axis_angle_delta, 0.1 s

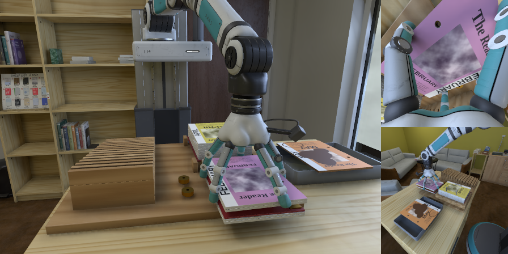R 753 171 56, 0 -1 -100, 4 -100 1, 158, tips 0 -89 146, 112 -36 129, 50 71 147, -50 71 147, -113 -36 129. Base. Camera 1215 17 303, -96 10 -26, 10 99 -1

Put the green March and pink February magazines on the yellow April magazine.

position: 0.0 -0.1 1.1; gripper: 14.3; thumb: 0.0 5.4 0.3; index: -0.5 0.2 0.4; middle: -1.7 -4.1 0.5; ring: 1.7 -4.3 0.5; little: 0.6 0.1 0.5
base: 0.0 0.0 0.0
